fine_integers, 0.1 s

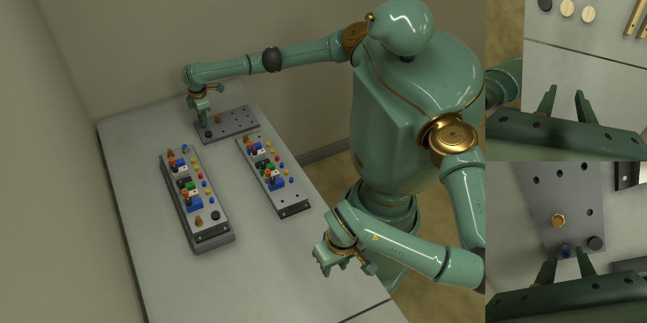R 598 -407 857, 0 1 -100, -11 99 1, 36. L 424 367 982, 0 0 -100, 99 11 0, 36. Camera 722 759 1920, -15 -64 -75, -96 28 -5
59816,-40709,85670,-1785,31352,81,3634,42444,36684,98238,-20917,-23431,-17,3584

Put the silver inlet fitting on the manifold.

59862,-40706,84612,-1780,31348,71,3634,42448,36687,98235,-20918,-23430,-17,3584
